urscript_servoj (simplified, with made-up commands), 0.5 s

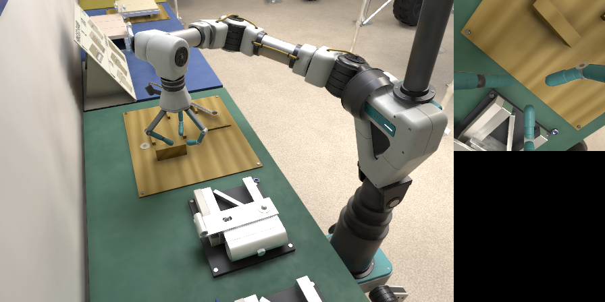R joints 112 49 -87 90 -82 102 26, 583 -215 111, 0 0 -100, -96 -29 0, 44, tips 0 -28 168, 25 15 168, -25 14 168. Torso joints 211. Base. Camera 658 509 730, -21 -72 -66, -96 28 0
servoj([1.9554, 0.8520, -1.5175, 1.5729, -1.4368, 1.7748, 0.4471])
rq_move(191)
set_thumb([0.000, -0.028, 0.168])
set_index([0.025, 0.015, 0.168])
set_middle([-0.025, 0.014, 0.168])
set_torso([0.211])
set_base([0.000, 0.000, 0.0000])

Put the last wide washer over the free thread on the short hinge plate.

servoj([1.9461, 0.8772, -1.5592, 1.1828, -1.5273, 1.7628, -0.0746])
rq_move(192)
set_thumb([0.000, -0.027, 0.168])
set_index([0.024, 0.014, 0.167])
set_middle([-0.024, 0.014, 0.168])
